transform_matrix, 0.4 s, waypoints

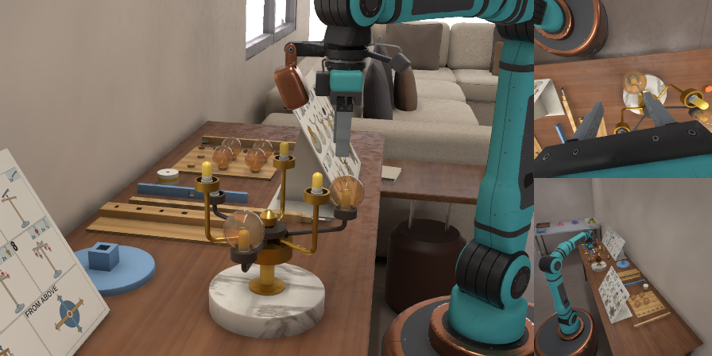R 280 504 266, 0 0 -100, -40 92 0, 70. Base. Camera -48 1437 537, 42 -85 -32, -89 -45 2
matrix: -0.919 -0.395 -0.003 0.280 -0.395 0.919 -0.001 0.504 0.003 0.000 -1.000 0.266; gripper: 0.070
base: 0.000 0.000 0.000

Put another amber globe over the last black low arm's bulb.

matrix: -0.924 -0.383 -0.005 0.387 -0.383 0.924 0.000 0.390 0.005 0.002 -1.000 0.299; gripper: 0.073
